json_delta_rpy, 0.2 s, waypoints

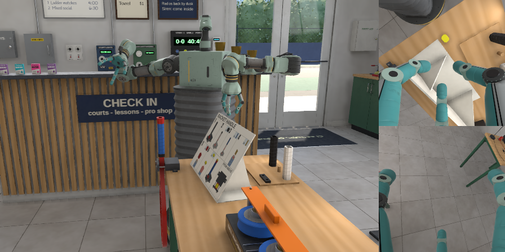R 391 -409 441, 81 7 -59, 3 -100 -8, 142, tips 0 -82 147, 71 41 147, -71 41 147. L 357 267 274, -7 -2 -100, -52 85 2, 40, tips 0 28 147, 25 -14 147, -24 -14 147. Base. Camera 1853 718 598, -88 -40 -25, -41 91 -1

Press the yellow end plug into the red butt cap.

{"right": {"position": {"x": -0.2, "y": -0.7, "z": -0.3}, "rotation": {"roll": 0.0, "pitch": -0.1, "yaw": 0.0}}, "left": {"position": {"x": -20.5, "y": 2.3, "z": -124.3}, "rotation": {"roll": 1.3, "pitch": -4.9, "yaw": 9.5}, "thumb": {"thumb_x": 0.0, "thumb_y": 0.1, "thumb_z": 0.0}, "index": {"index_x": 0.1, "index_y": 0.0, "index_z": 0.0}, "middle": {"middle_x": 0.1, "middle_y": 0.1, "middle_z": 0.2}}, "base": {"forward": 0.4, "left": -0.5, "turn_left": 0.0}}
